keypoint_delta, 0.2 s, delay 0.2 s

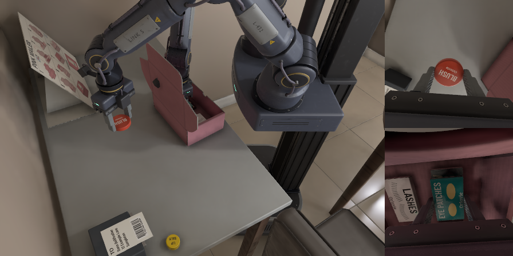R -41 769 824, 0 100 0, -56 0 83, 56. L -205 598 575, 0 100 0, 56 0 83, 55. Base. Camera 800, 1 74 67, 100 -1 0

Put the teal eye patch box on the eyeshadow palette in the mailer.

R500500500510500486491500514 L500500500495500493505500508 B500500500
